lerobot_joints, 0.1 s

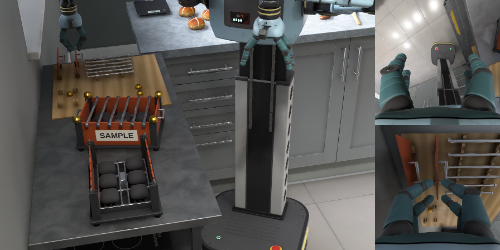R joints 58 130 -94 81 -63 66 5, 81 -713 128, 0 0 -100, -50 86 0, 14, tips 19 -15 131, 19 15 131, -19 15 131, -19 -16 131. L joints 111 40 -88 111 -69 98 -17, 397 108 296, 0 0 -100, 0 -100 0, 112, tips 19 66 131, 19 -66 131, -19 -66 131, -19 66 131. Torso joints 792. Base. Camera 1821 395 960, -80 -30 -51, -33 94 -4
{"right_j1.pos": 57.7, "right_j2.pos": 129.8, "right_j3.pos": -93.7, "right_j4.pos": 81.0, "right_j5.pos": -63.2, "right_j6.pos": 66.0, "right_j7.pos": 4.5, "right_grip.pos": 13, "right_thumb_x.pos": 18.6, "right_thumb_y.pos": -15.4, "right_thumb_z.pos": 130.7, "right_index_x.pos": 18.6, "right_index_y.pos": 15.1, "right_index_z.pos": 130.8, "right_middle_x.pos": -18.6, "right_middle_y.pos": 15.4, "right_middle_z.pos": 130.9, "right_ring_x.pos": -18.6, "right_ring_y.pos": -15.6, "right_ring_z.pos": 131.0, "left_j1.pos": 111.3, "left_j2.pos": 39.6, "left_j3.pos": -88.4, "left_j4.pos": 111.0, "left_j5.pos": -69.0, "left_j6.pos": 98.0, "left_j7.pos": -16.9, "left_grip.pos": 100, "left_thumb_x.pos": 18.6, "left_thumb_y.pos": 66.1, "left_thumb_z.pos": 131.0, "left_index_x.pos": 18.6, "left_index_y.pos": -66.1, "left_index_z.pos": 131.0, "left_middle_x.pos": -18.6, "left_middle_y.pos": -66.1, "left_middle_z.pos": 131.0, "left_ring_x.pos": -18.6, "left_ring_y.pos": 66.1, "left_ring_z.pos": 131.0, "t1.pos": 792.0, "forward.pos": 0.0, "left.pos": 0.0, "turn_left.pos": 0.0}

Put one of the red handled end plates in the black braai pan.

{"right_j1.pos": 59.0, "right_j2.pos": 128.7, "right_j3.pos": -96.8, "right_j4.pos": 77.2, "right_j5.pos": -62.6, "right_j6.pos": 65.3, "right_j7.pos": 1.1, "right_grip.pos": 13, "right_thumb_x.pos": 18.5, "right_thumb_y.pos": -15.6, "right_thumb_z.pos": 130.7, "right_index_x.pos": 18.6, "right_index_y.pos": 14.9, "right_index_z.pos": 130.7, "right_middle_x.pos": -18.6, "right_middle_y.pos": 15.9, "right_middle_z.pos": 130.9, "right_ring_x.pos": -18.6, "right_ring_y.pos": -15.7, "right_ring_z.pos": 131.0, "left_j1.pos": 111.3, "left_j2.pos": 39.6, "left_j3.pos": -88.4, "left_j4.pos": 110.9, "left_j5.pos": -69.1, "left_j6.pos": 98.0, "left_j7.pos": -17.0, "left_grip.pos": 100, "left_thumb_x.pos": 18.6, "left_thumb_y.pos": 66.1, "left_thumb_z.pos": 131.0, "left_index_x.pos": 18.6, "left_index_y.pos": -66.1, "left_index_z.pos": 131.0, "left_middle_x.pos": -18.6, "left_middle_y.pos": -66.1, "left_middle_z.pos": 131.0, "left_ring_x.pos": -18.6, "left_ring_y.pos": 66.1, "left_ring_z.pos": 131.0, "t1.pos": 792.0, "forward.pos": 0.1, "left.pos": 0.1, "turn_left.pos": 0.0}
